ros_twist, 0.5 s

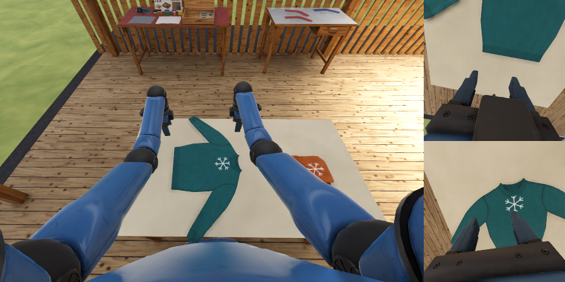R 692 -167 272, 0 0 -100, -100 -1 0, 63. L 686 200 270, 0 0 -100, -100 -1 0, 64. Base. Head -3 54. Camera 102 -4 956, 58 -3 -81, -5 -100 0

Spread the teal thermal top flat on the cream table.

right_twist: {linear: {x: 0.000, y: 0.000, z: -0.105}, angular: {x: 0.00, y: 0.00, z: 0.00}}
right_gripper: {position: 0.063}
left_twist: {linear: {x: -0.001, y: 0.000, z: -0.105}, angular: {x: 0.00, y: 0.00, z: 0.00}}
left_gripper: {position: 0.064}
cmd_vel: {linear: {x: 0.000, y: 0.000}, angular: {z: 0.000}}
head: {pan: 0.00, tilt: 0.00}
